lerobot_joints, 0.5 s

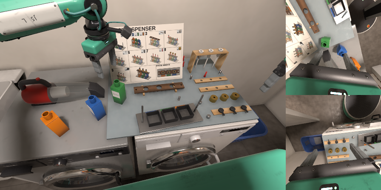R joints 28 122 -31 121 115 -77 12, 351 -537 244, 0 0 -100, 0 100 0, 110. L joints 105 23 -90 99 -76 94 -50, 542 33 260, 1 0 -100, -80 59 -1, 70. Torso joints 631. Base. Camera 130 -18 568, 64 -13 -76, -20 -98 0
{"right_j1.pos": 27.7, "right_j2.pos": 122.4, "right_j3.pos": -30.7, "right_j4.pos": 121.2, "right_j5.pos": 115.3, "right_j6.pos": -76.6, "right_j7.pos": 12.1, "right_grip.pos": 100, "left_j1.pos": 105.2, "left_j2.pos": 23.2, "left_j3.pos": -89.7, "left_j4.pos": 99.2, "left_j5.pos": -75.6, "left_j6.pos": 93.5, "left_j7.pos": -50.0, "left_grip.pos": 64, "t1.pos": 630.9, "forward.pos": 0.0, "left.pos": 0.0, "turn_left.pos": 0.0}

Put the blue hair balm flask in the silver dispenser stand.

{"right_j1.pos": 27.6, "right_j2.pos": 122.4, "right_j3.pos": -30.5, "right_j4.pos": 121.1, "right_j5.pos": 115.3, "right_j6.pos": -76.7, "right_j7.pos": 12.1, "right_grip.pos": 100, "left_j1.pos": 103.6, "left_j2.pos": 31.4, "left_j3.pos": -94.7, "left_j4.pos": 107.1, "left_j5.pos": -78.6, "left_j6.pos": 88.9, "left_j7.pos": -9.2, "left_grip.pos": 64, "t1.pos": 629.8, "forward.pos": 0.0, "left.pos": 0.0, "turn_left.pos": 0.0}
